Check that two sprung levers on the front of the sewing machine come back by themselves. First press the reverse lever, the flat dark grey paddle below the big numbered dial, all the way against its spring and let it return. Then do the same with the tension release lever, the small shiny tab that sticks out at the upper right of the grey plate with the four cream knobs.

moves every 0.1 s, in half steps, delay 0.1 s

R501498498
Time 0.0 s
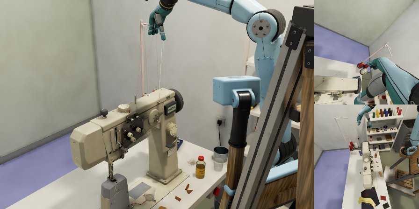C524 R502575596500600500456500590096t515488623i521606624m504606625r487607622l472604602e591551519

Rt507504501i500503499m500501500
Rt537527501i501509496m500509499r500504499
Rt557557487i503525486m500522495r499513495l497504497
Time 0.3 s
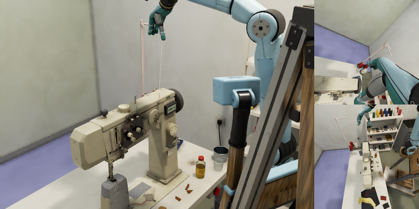C524 R502575596500600500456500590096t517489623i521606624m504606625r487607622l472604602e591551519

Rt549581466i505530479m500538483r497528485l494509493
Rt509586453i504527478m500535479r496530480l490516486
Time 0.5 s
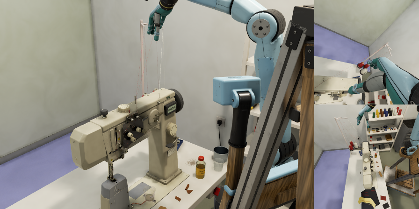C524 R502575596500600500456500590088t553514623i522616620m504617624r487612620l471605602e591551519

Rt485560464l491516485
Ri501505495m501508492r498509492l495508492
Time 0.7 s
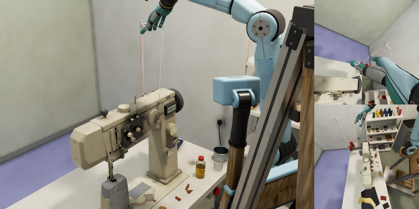C524 R502575596500600500456500590053t579572593i525635607m504645610r485634608l466612597e591551519

Rt489509496i501502497m501500500l498502497
Rt493498505i502494505m500470520r500488510l499498501
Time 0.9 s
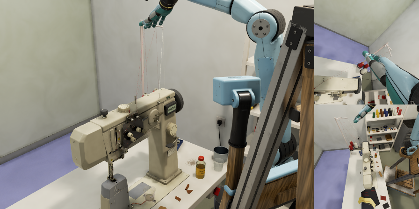C524 R502575596500600500456500590030t561601576i526639603m504652603r483643600l462619590e591551519

Rt492489513i502484512m500415516r503439521l502474514
Rt485482516i503482513m501395473r506402491l511434504
